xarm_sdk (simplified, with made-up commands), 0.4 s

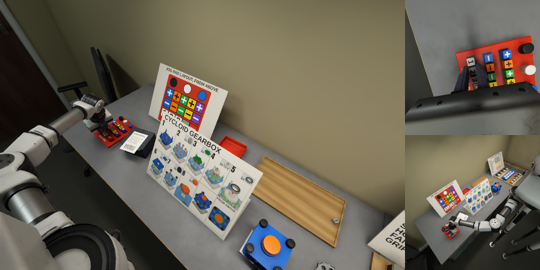R 515 632 46, 0 34 -94, 100 0 0, 17. Base. Camera 336 -153 727, 53 42 -74, 64 -77 2
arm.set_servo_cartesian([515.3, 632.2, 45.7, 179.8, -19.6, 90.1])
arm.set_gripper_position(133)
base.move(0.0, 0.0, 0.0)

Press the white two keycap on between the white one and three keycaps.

arm.set_servo_cartesian([515.4, 632.5, 46.0, 179.8, -18.2, 90.0])
arm.set_gripper_position(249)
base.move(0.0, -0.2, 0.0)
